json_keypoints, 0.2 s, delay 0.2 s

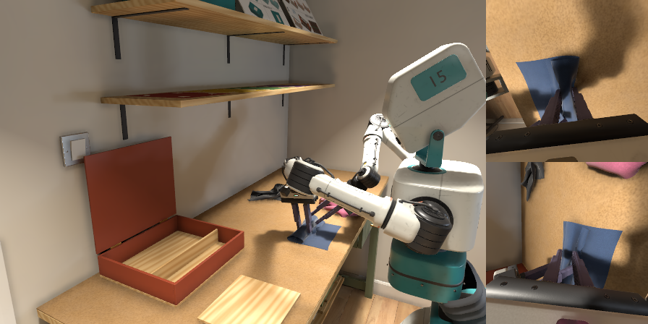R 432 -120 51, 70 7 -71, -71 -1 -70, 26. L 456 -65 22, -13 -16 -98, 99 1 -14, 28. Base. Camera 30 1109 596, 49 -83 -25, -86 -51 -1
{"right": {"points": [347.7, -127.4, 137.0, 447.8, -119.4, 67.4, 415.3, -119.7, 35.5]}, "left": {"points": [471.5, -45.4, 138.9, 479.4, -64.5, 18.3, 431.9, -65.1, 24.8]}, "base": [0.0, 0.0, 0.000]}

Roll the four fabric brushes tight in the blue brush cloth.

{"right": {"points": [350.2, -161.5, 161.7, 447.9, -147.4, 86.7, 398.5, -147.7, 48.3]}, "left": {"points": [448.6, -44.8, 140.1, 479.7, -63.7, 23.3, 431.9, -64.3, 20.4]}}
